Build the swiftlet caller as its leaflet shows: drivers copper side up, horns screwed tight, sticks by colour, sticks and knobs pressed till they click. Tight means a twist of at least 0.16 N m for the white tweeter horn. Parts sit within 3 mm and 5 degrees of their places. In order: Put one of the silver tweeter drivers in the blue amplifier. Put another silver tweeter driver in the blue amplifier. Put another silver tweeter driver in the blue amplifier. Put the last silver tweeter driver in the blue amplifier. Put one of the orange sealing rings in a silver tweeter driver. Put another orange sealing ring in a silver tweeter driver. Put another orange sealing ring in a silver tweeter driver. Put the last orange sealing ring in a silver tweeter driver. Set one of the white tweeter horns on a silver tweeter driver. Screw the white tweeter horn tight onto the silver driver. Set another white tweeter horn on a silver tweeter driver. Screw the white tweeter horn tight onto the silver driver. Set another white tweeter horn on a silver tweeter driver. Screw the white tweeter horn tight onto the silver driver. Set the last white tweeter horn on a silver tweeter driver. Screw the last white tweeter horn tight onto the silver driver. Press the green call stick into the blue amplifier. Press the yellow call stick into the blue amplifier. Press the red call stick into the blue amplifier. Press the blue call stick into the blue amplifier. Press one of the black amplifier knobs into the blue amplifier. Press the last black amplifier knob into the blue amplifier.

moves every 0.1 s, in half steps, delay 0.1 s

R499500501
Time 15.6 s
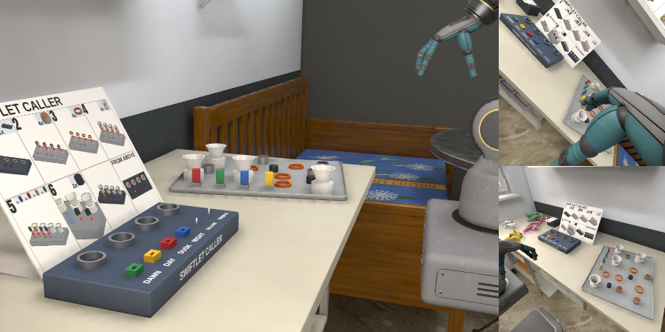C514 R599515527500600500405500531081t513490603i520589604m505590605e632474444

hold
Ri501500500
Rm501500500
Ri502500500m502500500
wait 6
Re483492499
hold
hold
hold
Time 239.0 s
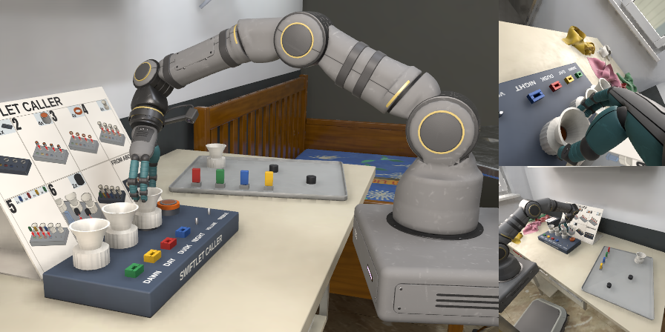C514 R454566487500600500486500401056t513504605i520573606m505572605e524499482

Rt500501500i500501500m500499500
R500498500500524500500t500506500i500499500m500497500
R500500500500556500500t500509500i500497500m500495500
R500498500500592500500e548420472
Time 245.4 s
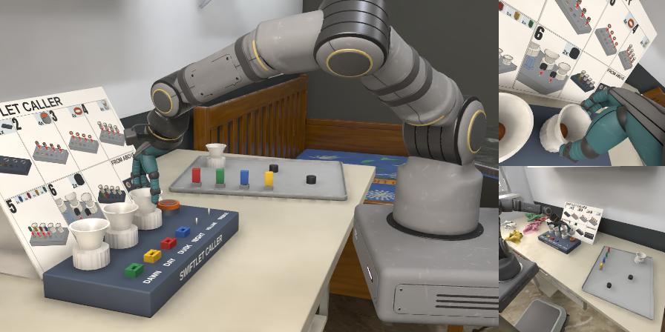C514 R455568488501600497455502589049t512507605i520569606m505568605e532496426

R497492499506632499500t501504500i500498500m500499500
R497492499505620497500t502500500i500501500m500500499
R500494500504582498500t502500500i500501500m500501499
R501496502504538498500t502499500i500502500m500501499
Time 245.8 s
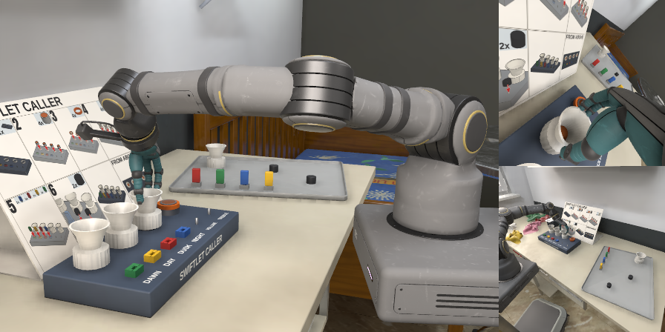C514 R454567487499600499527501596052t510506605i520570606m505570605e522515426

R503496501501484497500t502499501i500502500m500501500e509500486
R500498500501440497500t502497501i499504500m500502500
R500498500499406498500t502494500i499507500m500508500
R502500499500382500500i500506500m500509500
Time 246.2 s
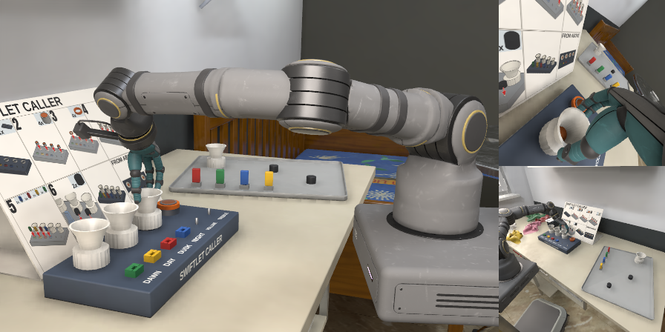C514 R454567487500600500518500598058t512503605i520574606m505573605e521516427

R503500501500370500500t500498499m500506500
R503502501500364500500m500501500
R504504503500366500500
R503506501500370500500
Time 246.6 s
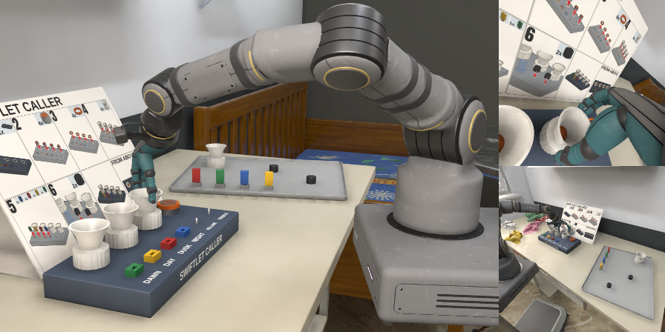C514 R454567487501600499447501585067t513500604i520578606m505580605e531500423

R502500499501376502500
R498492496500384504500e537412687
R495484498500388504500
R494482501500384504500
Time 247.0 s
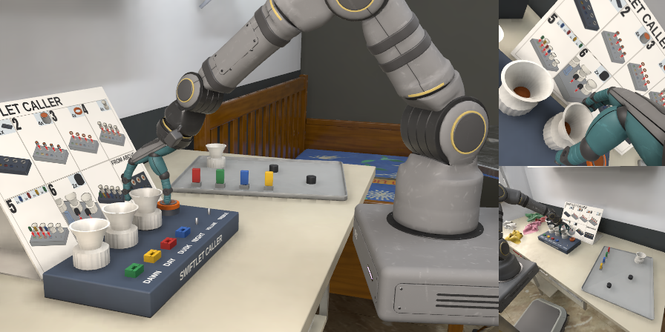C514 R455569487502600500405502531066t513500604i520579606m505579605e538479450

R494486501498374505500
R495490503496366505500
R496494502495362503500
R498496501496362502500
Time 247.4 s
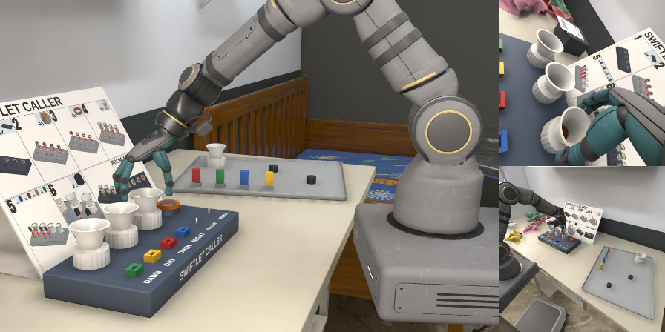C514 R454567487501600502408501461066t513500604i520579606m505579605e538478470

R501498502496364500500t500503500m500497500
R502498504497372499500t500506500i500497499m500495500
R503500505497388499500m500495500
R502500504499422498500t500502500i500496500m500495500
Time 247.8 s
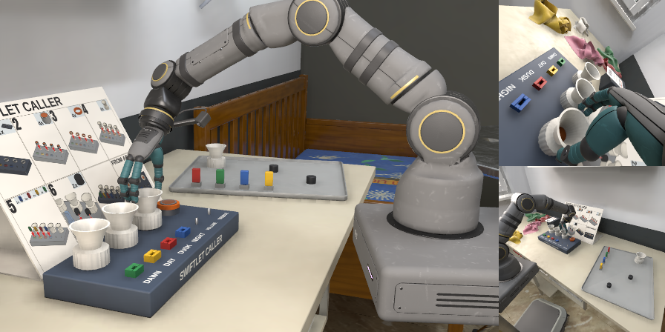C514 R454567487500600501461500408060t513503604i520577605m505576605e529490480

Rt500499500i500494500m500495500
Ri500494500m501500500
R503500501i500495500m500501500
Rt500505500i500499500m500498500
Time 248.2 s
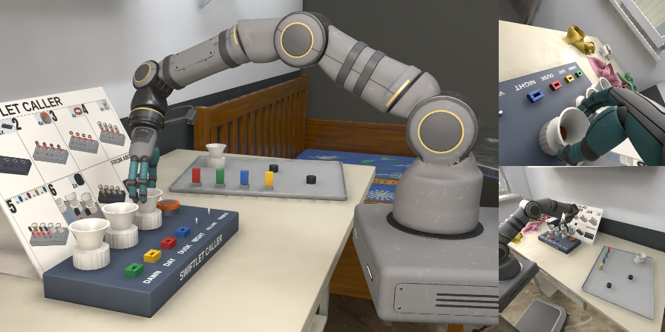C514 R454567487500600500486500401056t513503604i520572605m505573605e524499483

Rt500510500i500497500m500496500
Rt500510500m500495500
R500498500500514500500t500510500i499495500m500495499e504488491
R500498500500542500500i499494500
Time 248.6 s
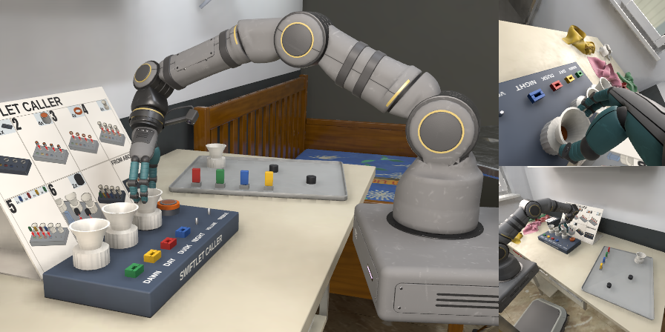C514 R454567487500600500485500401053t513507604i520572605m505572605e524499483

R500498500500576500500t501511499i499493500m500493499
R500498500500604500500
R500498500500620500500
R501498502501628502500
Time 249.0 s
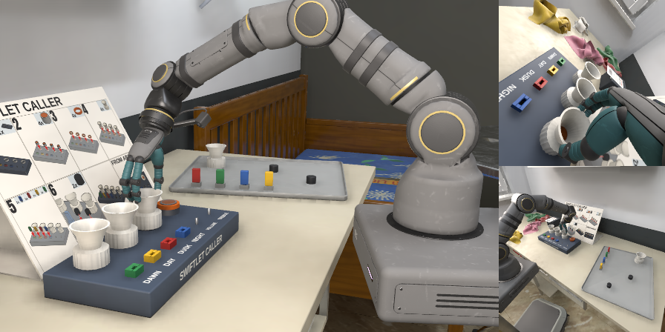C514 R454567487500600500445500416052t513507604i520571605m506571605e529490480

R501498502501630502500
R501498502500630500500
R501500502500626500500
R501500502500618500500
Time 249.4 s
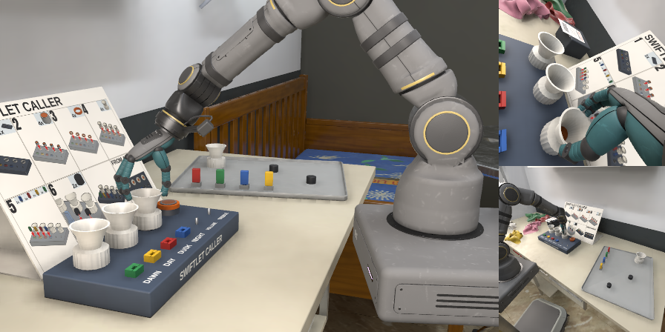C514 R454567487501600500403501476051t513507604i520571605m506571605e538479471

R501502502502610499500e495500378
R501502502502606499500
R501500502503604501500
R499494503504608500500
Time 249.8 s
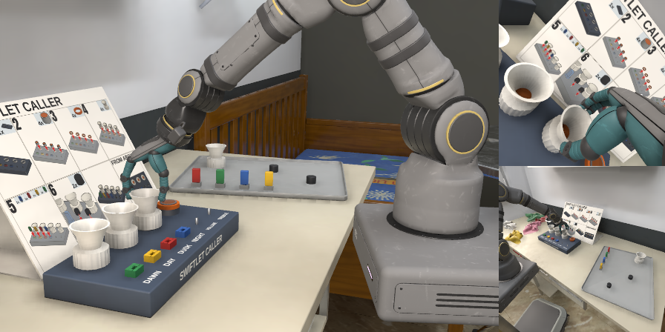C514 R455568487502600498408502540048t513510604i520571605m506571605e538477454

R496490502505616502500
R496488500507624501500t499509499i499491499m499493499
R495488498505628502500
R496488500505630502500t500511499
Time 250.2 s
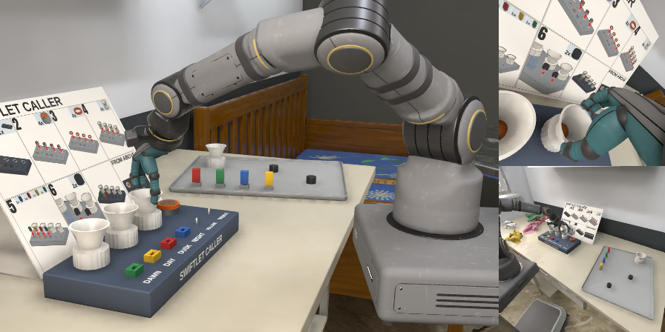C514 R455568487501600498453502588047t512509604i520569605m505568605e532495426

R498490501504630500500e436610521
R499490503504626500500t502507500i500496500m500497499
R499490503504616498500t501501500i500499500m500499500
R502490504502590499500t501499500i500501500m500501500
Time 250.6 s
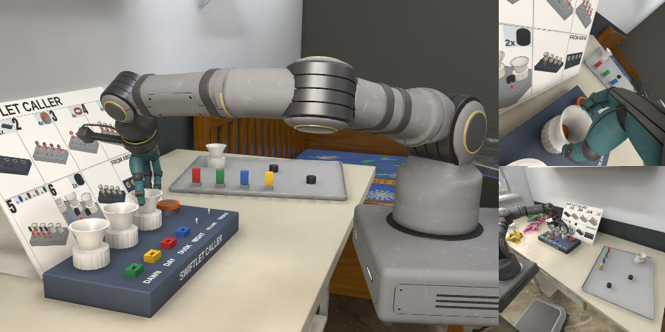C514 R454568487499600499524501597047t510509604i520569605m504568605e523515425

R502490504501548497500t502498500i500501500m500501500
R503494501499500498500t502499500i500502500m500501499
R501496502499456498500t501499500i500502500m500502499
R500498500500420500500t502494500i500508500m501508499e545472428
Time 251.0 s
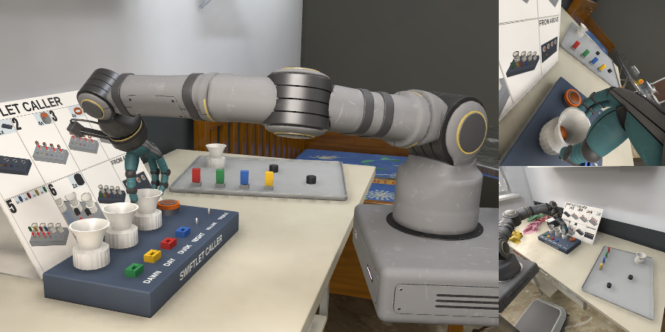C514 R454567487500600500547500588054t511505604i520572605m504571605e517519434

R501498502500396500500t502493501i500509500m501510500
R503498501500380500500i500505500
R503500501500374500500t501499500m500502500
R503502501500372500500t500501500i500499500m500499500
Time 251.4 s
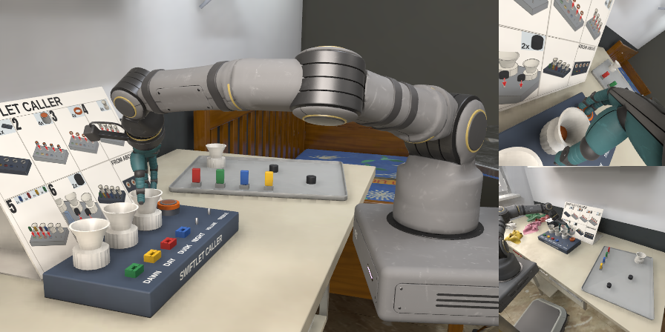C514 R454567487500600499490501600069t513498605i520580605m505581605e525512423

R504504503500372500500m500498500
R503504501501376502500
R501502502501384502500
R499496498501390502500
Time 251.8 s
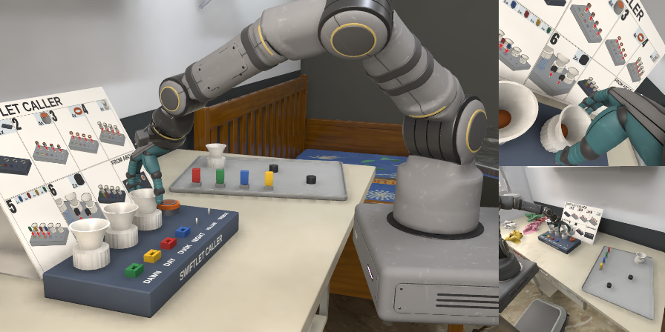C514 R455568487501600499427502568067t513500605i520579605m505579605e534491430

R497490499499394503500e533430675
R496486500500396504500
R496486502498392505500
R496488502497386504500
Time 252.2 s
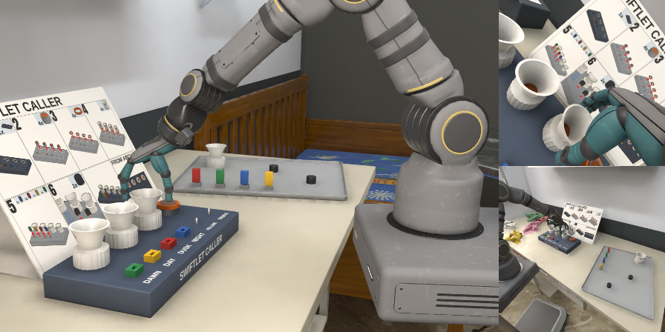C514 R455568487502600501401502514067t513500605i520579605m505579605e539477457

R496492502496378502500
R496494502496372502500
R496498502496372500500
R499498503496372500500e437576552
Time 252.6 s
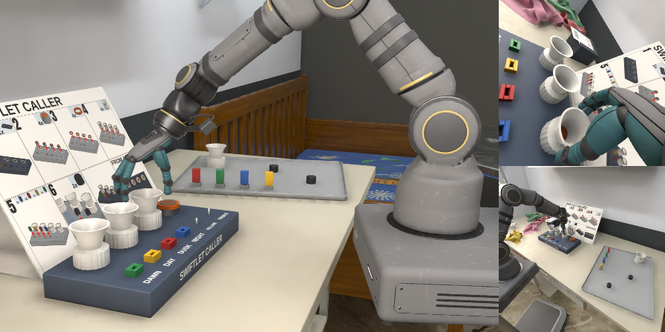C514 R454567487500600502415501447067t513500605i520579605m505579605e537480473

R502500504497376499500t500505500i500495500m500495500
R504500503497386499500
R504500503497410499500i500495500m500495500
R502500504499446498500t500504500i500495500m500495500
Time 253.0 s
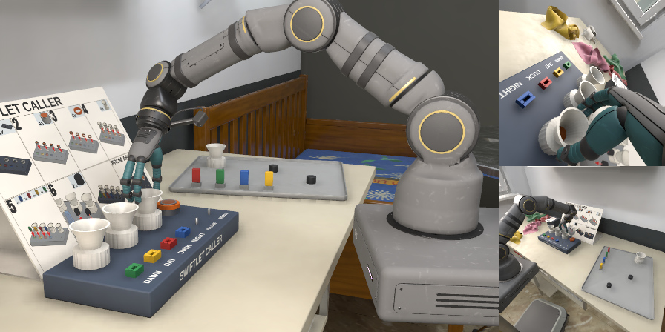C514 R454567487499600501470500405059t513503605i520575605m505575605e527492481

Rt500504500i500495500m500495500
Rt500504500i500495500m500498500
Rt500502500i500499500
Rt500506500i499498500m500497500
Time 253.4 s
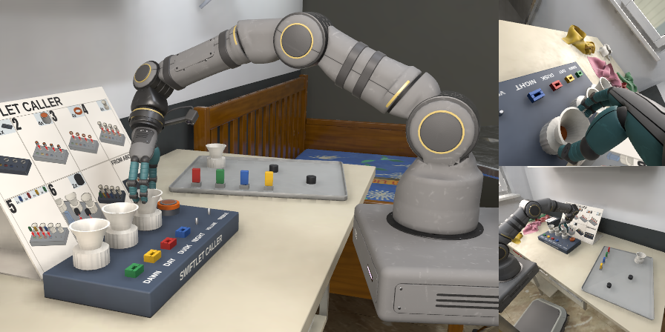C514 R454567487500600500486500401054t513505605i520572605m505572605e523499483

R501500502500504500500t500510500i499495500m500495499
R500500500500528500500t500511500
R500500500500562500500t500511499i500493500m500494499
R500498500500596500500m500494499
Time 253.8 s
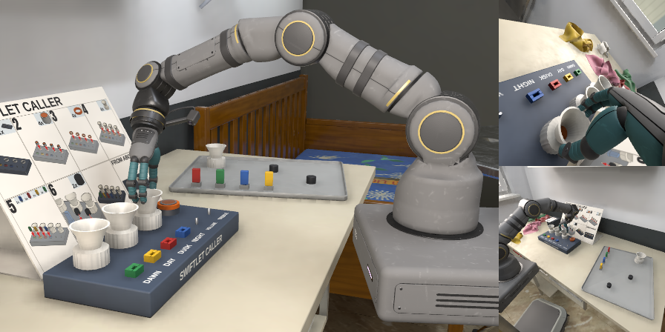C514 R454567487500600500478500402052t513507605i520572605m505571605e524498482

R500498500500618500500
R500498500500628500500
R500498500500632500500
R501500502500634500500
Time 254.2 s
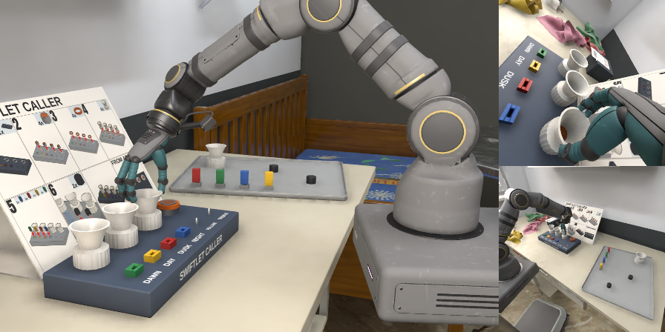C514 R454567487501600500423500437052t513506604i521570605m505571605e533485477

R501500502501634502500
R503500501503626501500
R503502501502614499500e501496379
R501502502502608499500
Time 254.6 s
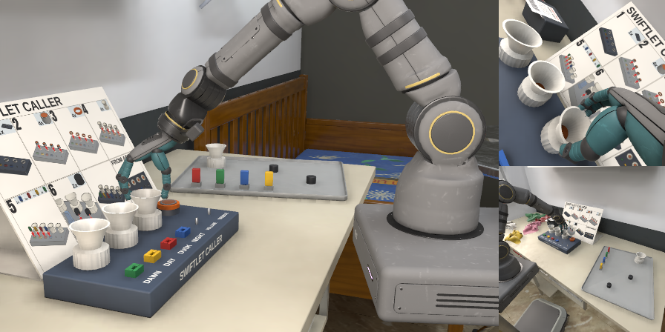C514 R455568487501600500400501507051t513508604i521571605m505571605e540476466

R499502503502608499500
R497494504504610500500
R496488502505618502500t500506500i498493500m500495500
R496486502507624501500
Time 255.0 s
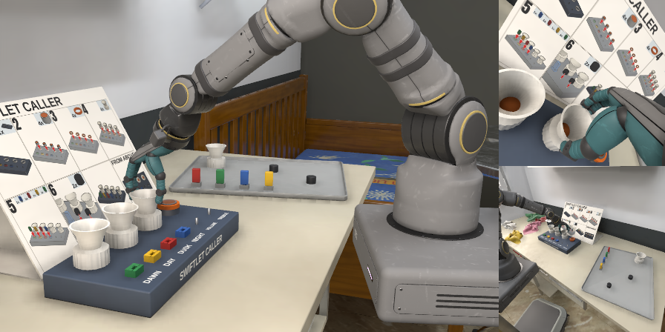C514 R455569487502600497424503564047t514510604i521570605m505570605e536483440

R496486500507620501500i498495500
R498488501505612502500t499509499
R500488500505602502500e453594498
R501490502503598501500e451572527
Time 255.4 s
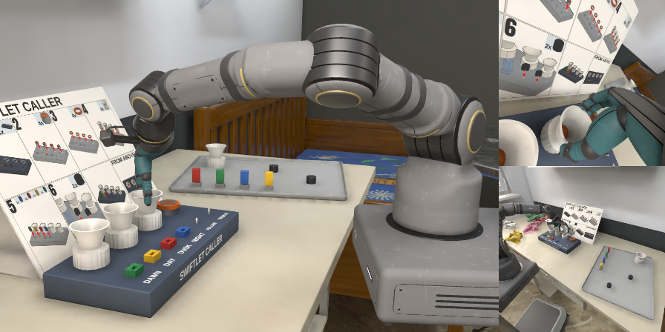C514 R454568487500600499481501598049t512508604i520569606m505569606e529506422

R502490504502598499500t503510500e446558552
R504490503502594499500e446544568
R505490502502570499500e459528559
R505492502502540499500t506510500
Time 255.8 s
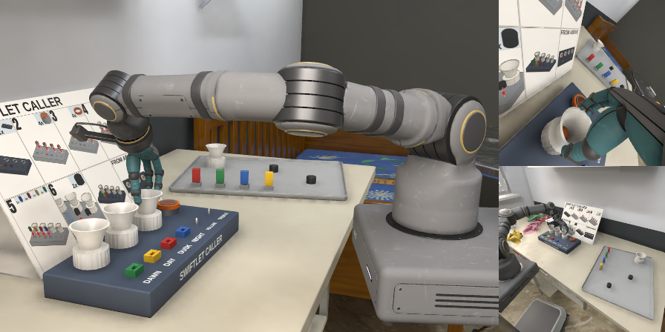C514 R454568487500600500534500594050t510508604i521570606m506571606e520517428

hold
Rt508511500
hold
hold
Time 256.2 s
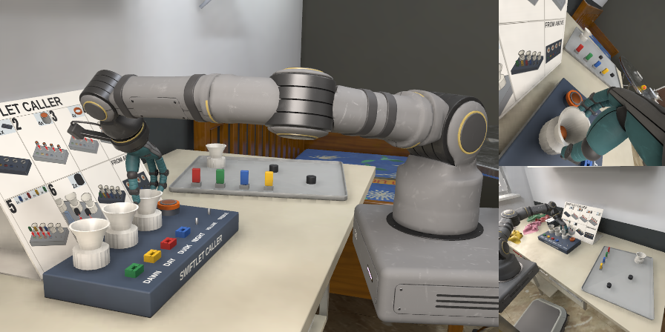C514 R454568487501600501544499590050t509507605i520570606m505570606e518519433

R501496502498506501500t505506500i499497500m500497499
R501496502498510501500t500501500i500499500m500499500
Rt500499500i500501500m500501500
R501496502t500499500i500502500m500502500
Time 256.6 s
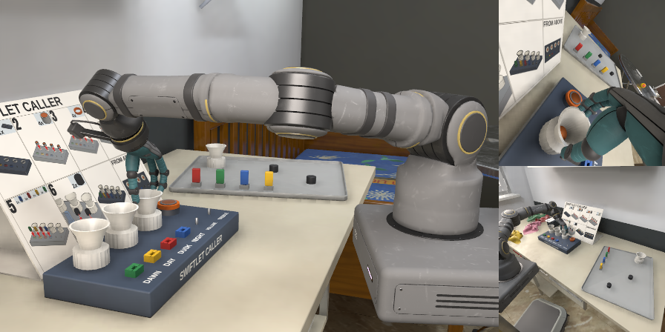C514 R454568487500600500547500588052t509506604i521571606m506571606e517519433

R501494502t501498500i500502500m500502500
R501490502500502500500t501498500i500503500m500503500
R503478501t502493500i500507500m500508500
R511464499t503493500
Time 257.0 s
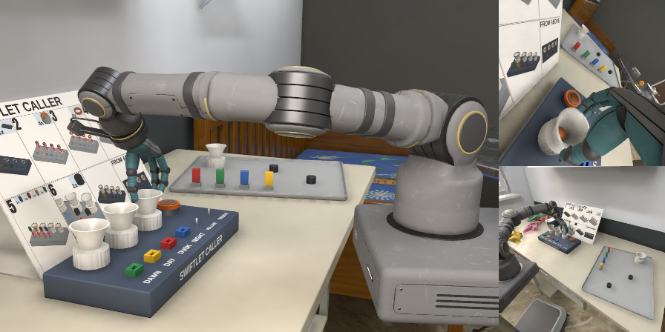C514 R454566487500600500548500588058t509503604i521574606m506574606e517519434

R539460493t503496500
R571464484t502500500m500501499
R592480480e561472415
R594498481i499500500
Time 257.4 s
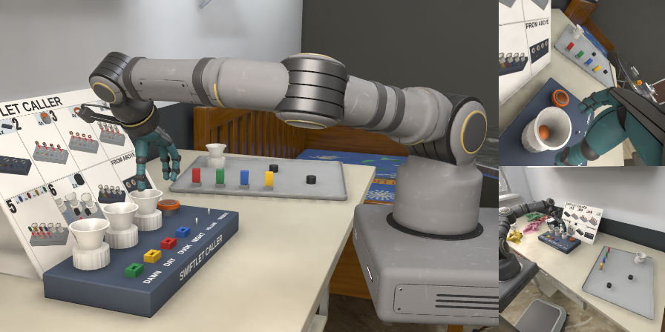C514 R461560485500600500548500587068t512499605i521579606m506580605e521515429

R575516487
R550528491
R526524497
R511514499
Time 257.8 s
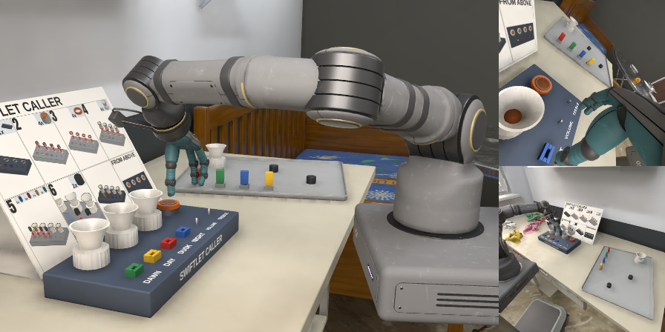C514 R473563483500600500548500588068t512499605i520579606m506579605e529512418

hold
hold
hold
hold
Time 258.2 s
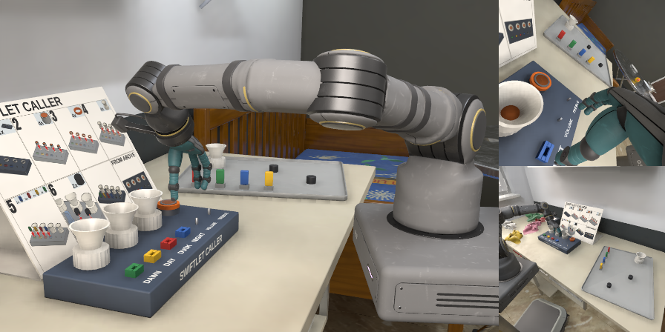C514 R474564483500600500549500587068t512499605i520579606m506579605e530513417

hold
hold
R499500503
hold
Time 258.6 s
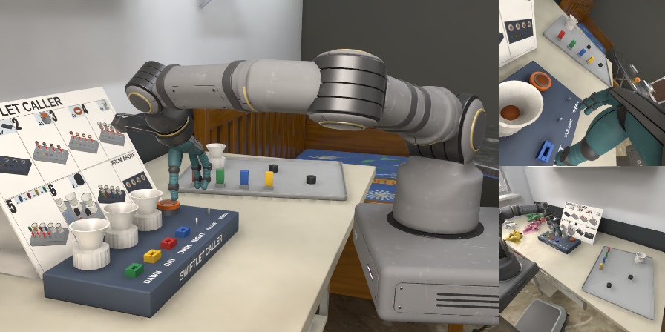C514 R474564483500600500549500587068t512499605i520579606m506579605e530513417

hold
B500497499
B498486494
R500500504 B496471487
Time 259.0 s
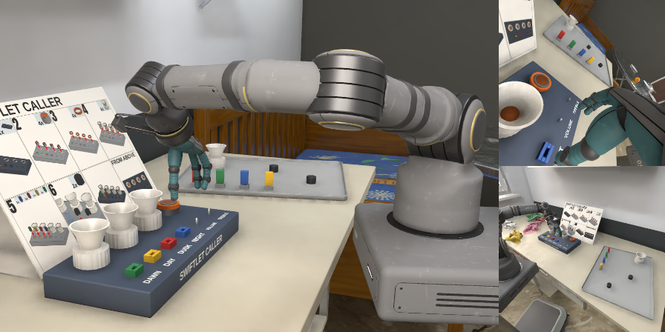C514 R474564483500600500549500587068t512499605i520579606m506579605e530513417

B494456481
B493446477
B491441475
B491441474
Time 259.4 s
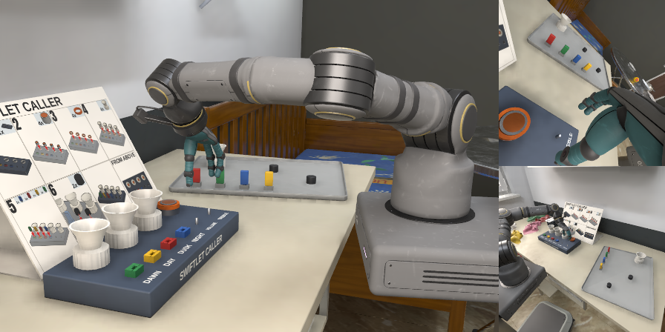C514 R479564509500600500554500584068t512499605i520579606m506579605e531513436

B492446476
B494455480
B496467486
B498482492
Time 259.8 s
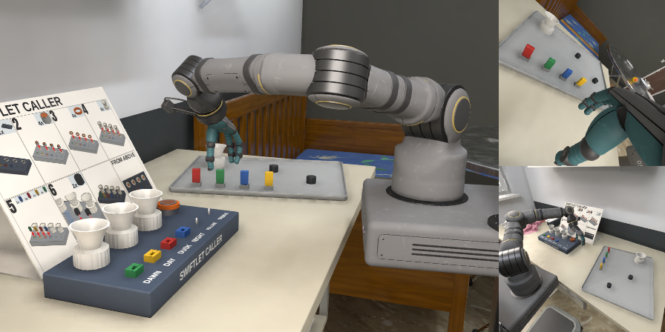C514 R487564537500600500559500581068t512499605i520579606m506579605e534513462

B499489490
B499482478
B499470463
B499463456
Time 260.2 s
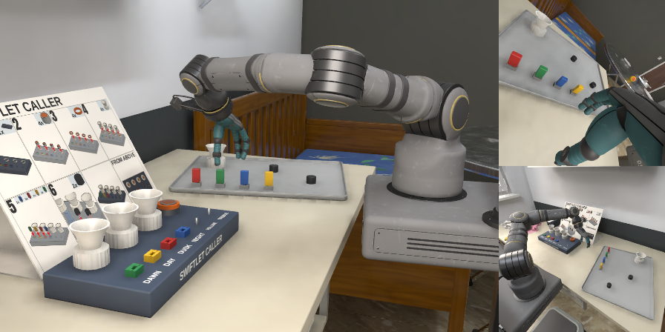C514 R491564548500600501563499578068t512499605i520579606m506579605e535513472

B500468462
B500482478
hold
hold
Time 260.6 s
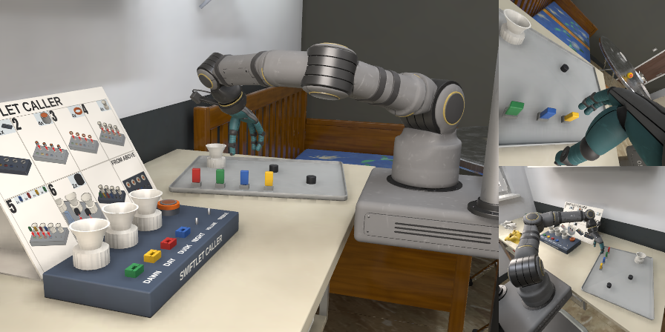C514 R498564570500600500569500572068t512499605i520579606m506579605e535513491

hold
hold
R493498528500484500500
R484496556500466500500t500498500i500502499m500502500
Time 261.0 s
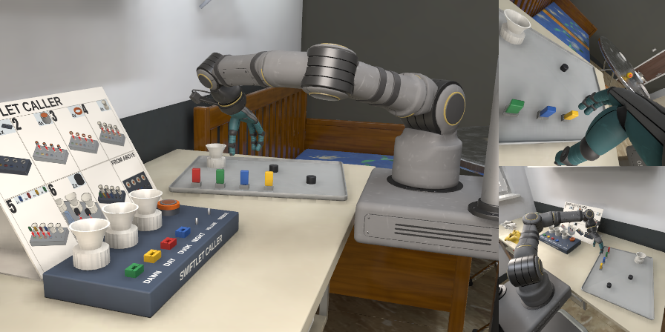C514 R498564569500600500569500572068t512499605i520579606m506579605e535513491

R472496595500442500500
R462494623499426501500
R456494640499416501500i500501500
R454492647501410501500
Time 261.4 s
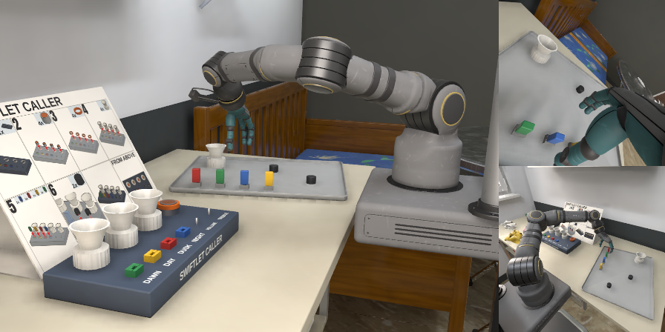C514 R493564584501600499542501591071t512497605i520581605m506581605e533510497

R454492650501408501500
R454492650503408503500e500458632
R453492651500408503500e511466652
R454496650501408504500
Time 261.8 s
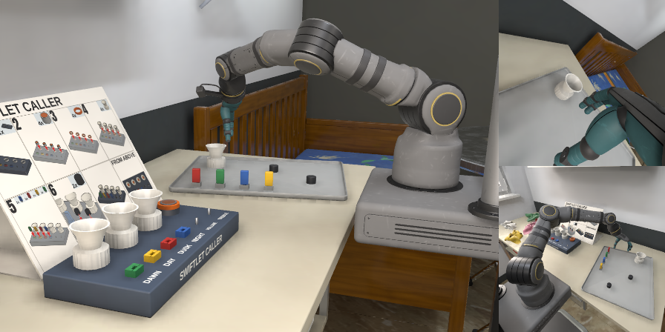C514 R486563609502600499492502600072t512497605i520582605m506581605e532503515

R454504647501412504500
R460514639503418506500
R470528611503436506500
R479538577501454504500
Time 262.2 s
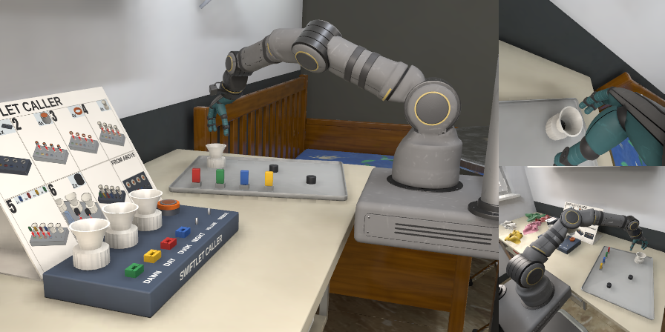C514 R479565632502600499445502584072t512497605i520582605m506581605e536503544

R489532541501474504500
hold
hold
hold
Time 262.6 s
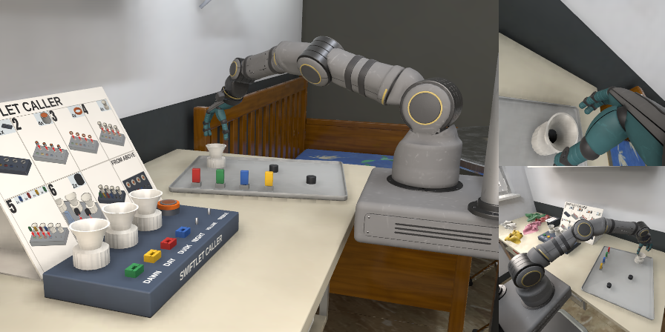C514 R477569640501600500433500574072t512497605i520582605m506581605e540512558

hold
R500512500
R499524499
R499534499
